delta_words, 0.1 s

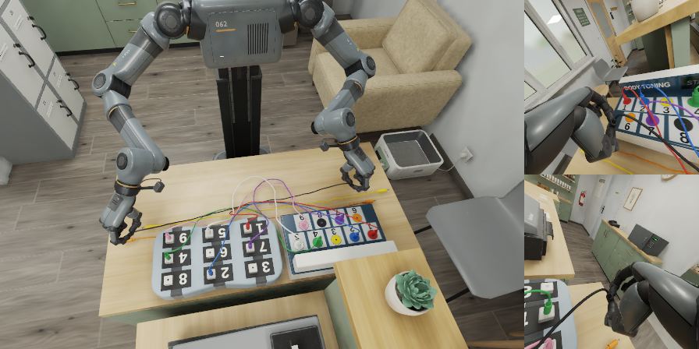R -357 781 291, 5 97 -25, -58 -18 -79, 1, tips 16 34 107, 25 57 109, 6 45 64, -14 43 56. L 318 787 468, -1 97 -23, -77 14 63, 1, tips 16 -34 107, 25 -56 109, 6 -45 63, -14 -43 56. Base. Camera 945, 2 84 54, 100 -3 0

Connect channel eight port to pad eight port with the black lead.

R right 26 near 27 tipnear 4 cw 5 tipright 14 close 1t504514493i499487491m500500500r500499500 L left 25 up 1 near 23 tipnear 7 ccw 4 tipleft 12 close 1t503486493i499513491m500500500r500501500 B500500500
